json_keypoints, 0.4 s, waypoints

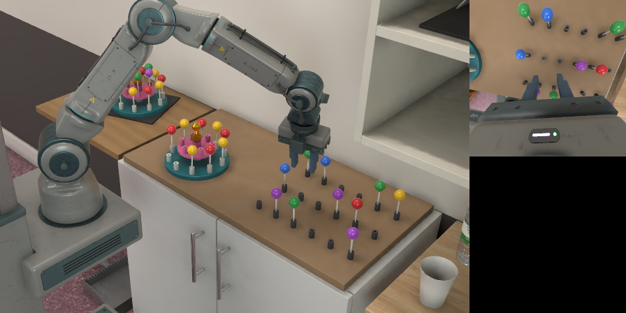R 468 -383 161, 21 10 -97, 28 -96 -3, 36. Base. Camera -565 -1136 976, 61 58 -53, 69 -72 1
{"arm": {"points": [442.4, -394.2, 278.1, 460.1, -355.6, 162.3, 475.6, -409.8, 160.4]}, "base": [0.0, 0.0, 0.000]}

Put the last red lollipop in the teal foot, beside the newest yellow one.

{"arm": {"points": [488.1, -510.7, 248.2, 505.0, -481.9, 129.5, 507.3, -538.3, 129.6]}}
